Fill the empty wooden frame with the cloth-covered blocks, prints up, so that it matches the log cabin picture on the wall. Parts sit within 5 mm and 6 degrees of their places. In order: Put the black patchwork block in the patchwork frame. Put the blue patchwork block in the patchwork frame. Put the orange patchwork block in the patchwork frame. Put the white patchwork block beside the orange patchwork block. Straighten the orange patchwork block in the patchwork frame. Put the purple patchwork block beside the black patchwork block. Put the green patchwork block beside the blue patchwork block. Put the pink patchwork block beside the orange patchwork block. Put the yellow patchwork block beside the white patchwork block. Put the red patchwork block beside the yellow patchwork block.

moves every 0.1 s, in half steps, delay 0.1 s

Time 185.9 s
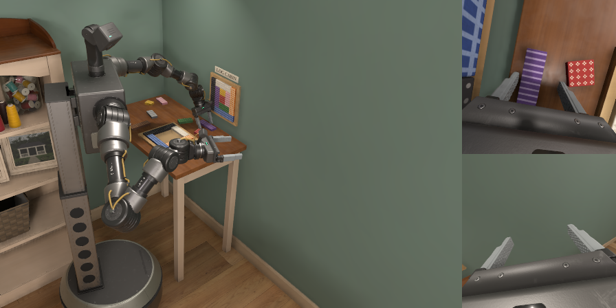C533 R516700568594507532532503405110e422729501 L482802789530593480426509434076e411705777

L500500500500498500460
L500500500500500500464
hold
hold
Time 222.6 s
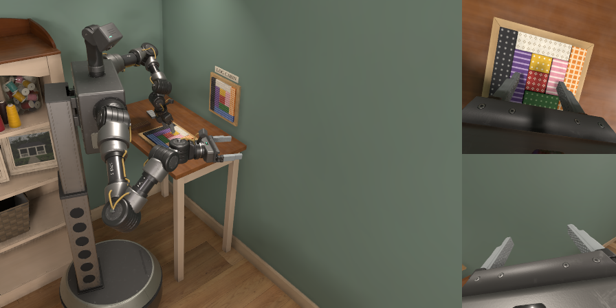C533 R516700568594507532532503405110e422729500 L431785752527593523566500424089e398691787

L501402503510500491521e533398477
L504420502509500493500e534404470
L501442503507500494500e523420475
L499470502
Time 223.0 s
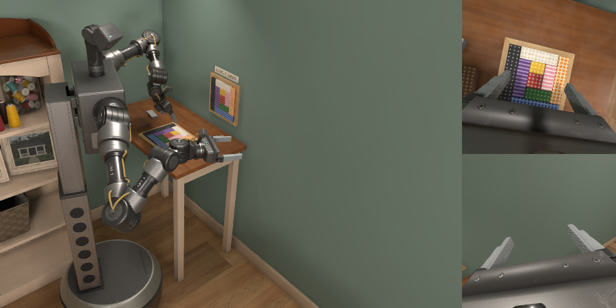C533 R516700568594507532532503405110e422729500 L431769752532590528565500424110e403673783

hold
hold
hold
L502500501
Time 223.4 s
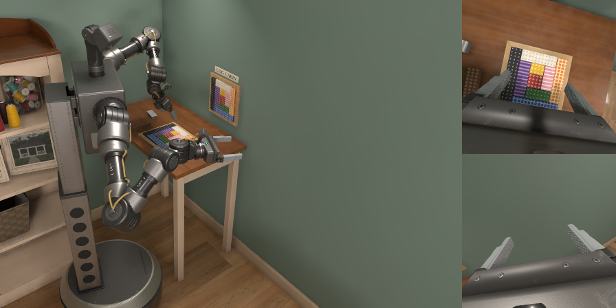C533 R516700568594507532532503405110e422729501 L431768752533590528565500424110e404670782

hold
hold
hold
hold
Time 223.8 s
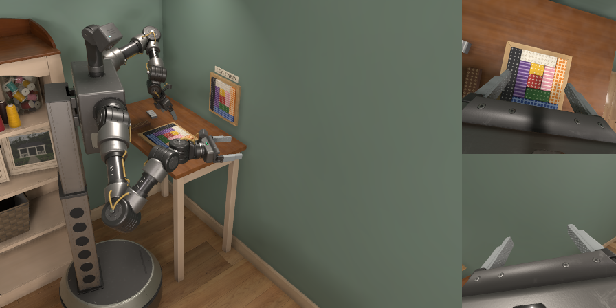C533 R516700568594507532532503405110e422729501 L432768752533590528565500424110e403670782

hold
hold
hold
hold
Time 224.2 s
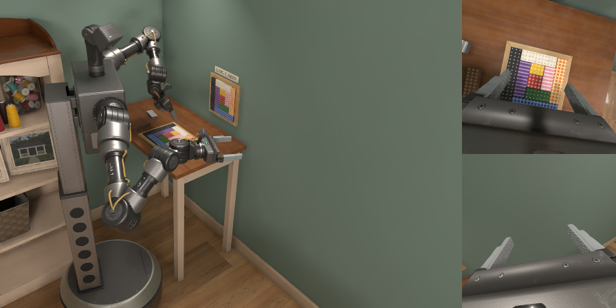C533 R516700568594507532532503405110e422729501 L432768752533590528565500424110e403670782

hold
hold
hold
hold
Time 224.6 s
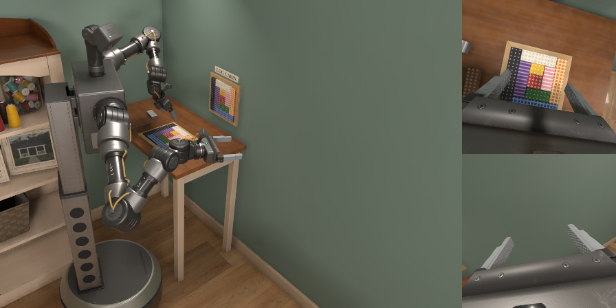C533 R516700568594507532532503405110e422729501 L432768752533590528565500424110e403670782

done
